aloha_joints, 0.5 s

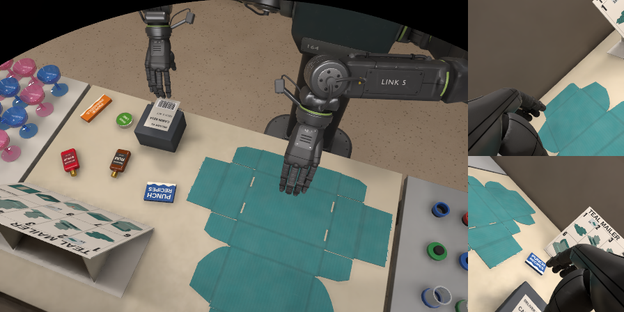R joints -48 69 71 128 91 -76 7, 369 -396 221, 2 7 -100, 97 25 4, 81, tips 13 -10 103, 18 89 104, 3 90 105, -11 90 102, -24 88 86. L joints 116 16 -96 89 79 -81 75, 558 -19 301, 0 0 -100, -100 0 0, 81, tips 13 10 103, 18 -89 104, 3 -90 105, -11 -90 102, -24 -88 86. Torso joints 690. Base. Camera 903 -6 942, -45 -18 -87, -34 94 -2
[2.016, 0.271, -1.675, 1.550, 1.378, -1.413, 1.305, 1.00, 0.013, 0.010, 0.103, 0.018, -0.089, 0.104, 0.003, -0.090, 0.105, -0.011, -0.090, 0.102, -0.024, -0.088, 0.086, -0.834, 1.212, 1.244, 2.237, 1.586, -1.324, 0.126, 1.00, 0.013, -0.010, 0.103, 0.018, 0.089, 0.104, 0.003, 0.090, 0.105, -0.011, 0.090, 0.102, -0.024, 0.088, 0.086, 0.690, 0.000, 0.000, 0.000]

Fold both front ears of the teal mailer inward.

[2.016, 0.271, -1.675, 1.551, 1.378, -1.412, 1.305, 1.00, 0.013, 0.010, 0.103, 0.018, -0.089, 0.104, 0.003, -0.090, 0.105, -0.011, -0.090, 0.102, -0.024, -0.088, 0.086, -0.352, 1.288, 0.592, 2.245, 1.644, -1.130, -0.142, 1.00, 0.013, -0.010, 0.103, 0.018, 0.089, 0.104, 0.003, 0.089, 0.105, -0.011, 0.090, 0.102, -0.024, 0.088, 0.086, 0.690, 0.000, 0.000, 0.000]
